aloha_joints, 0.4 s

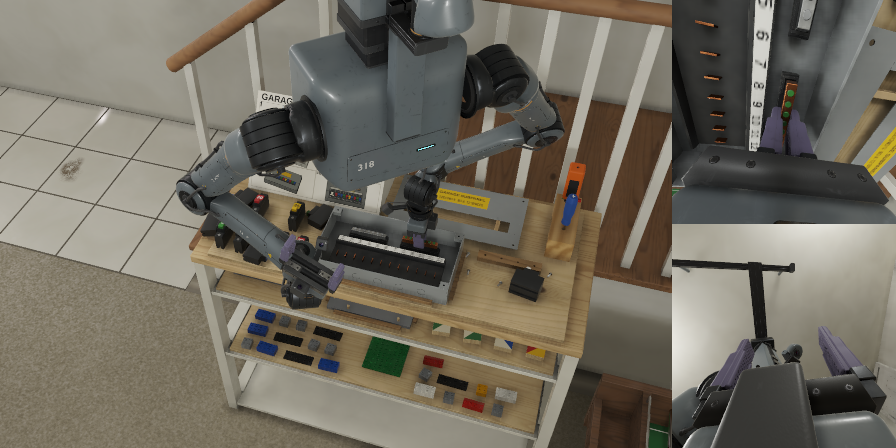R joints -43 23 -21 131 44 72 142, 240 -246 565, 38 0 92, 73 61 -30, 94. L joints -16 43 -103 104 49 -60 106, -125 189 54, -4 8 -100, -75 66 8, 11. Torso joints 698. Base. Camera 1128 -541 1625, -65 25 -72, 38 92 -3
[-0.287, 0.750, -1.805, 1.818, 0.852, -1.048, 1.854, 0.12, -0.754, 0.397, -0.362, 2.282, 0.766, 1.262, 2.487, 1.00, 0.698, 0.000, 0.000, 0.000]

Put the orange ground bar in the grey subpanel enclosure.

[-0.289, 0.712, -1.778, 1.789, 0.847, -1.134, 1.840, 0.00, -0.754, 0.397, -0.362, 2.282, 0.766, 1.262, 2.487, 1.00, 0.698, 0.000, 0.000, 0.000]
